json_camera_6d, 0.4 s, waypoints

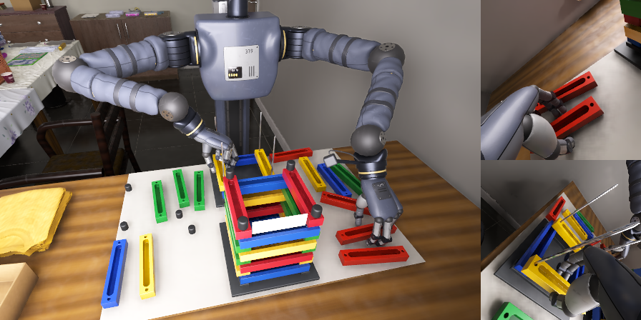R -57 23 787, 6 90 42, 98 -13 16, 23, tips 15 27 124, 24 65 125, 6 65 125, -10 43 56, -22 42 51. L 306 173 656, 0 80 60, -24 -59 77, 42, tips 15 -18 124, 23 -74 126, 7 -75 126, -10 -40 66, -21 -39 60. Base. Camera 564, 0 -79 -61
{"right": {"position": [-0.057, 0.023, 0.787], "rotation": [-0.200, -0.405, 0.892, 0.978, -0.134, 0.158], "gripper": 0.023, "thumb": [0.015, 0.027, 0.124], "index": [0.024, 0.065, 0.125], "middle": [0.006, 0.065, 0.125], "ring": [-0.010, 0.043, 0.056], "little": [-0.022, 0.042, 0.051]}, "left": {"position": [0.306, 0.173, 0.656], "rotation": [-0.971, 0.147, -0.191, -0.241, -0.586, 0.774], "gripper": 0.042, "thumb": [0.015, -0.018, 0.124], "index": [0.023, -0.074, 0.126], "middle": [0.007, -0.075, 0.126], "ring": [-0.010, -0.040, 0.066], "little": [-0.021, -0.039, 0.060]}, "base": [0.000, 0.000, 0.000]}

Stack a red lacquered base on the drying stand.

{"right": {"position": [-0.057, 0.024, 0.789], "rotation": [-0.200, -0.404, 0.893, 0.978, -0.134, 0.158], "gripper": 0.008, "thumb": [0.015, 0.039, 0.121], "index": [0.023, 0.059, 0.124], "middle": [0.006, 0.059, 0.123], "ring": [-0.010, 0.043, 0.055], "little": [-0.021, 0.041, 0.051]}, "left": {"position": [0.306, 0.173, 0.657], "rotation": [-0.971, 0.151, -0.188, -0.241, -0.586, 0.774], "gripper": 0.031, "thumb": [0.015, -0.027, 0.124], "index": [0.023, -0.065, 0.126], "middle": [0.007, -0.066, 0.126], "ring": [-0.010, -0.040, 0.066], "little": [-0.021, -0.039, 0.060]}, "base": [0.000, 0.000, 0.000]}
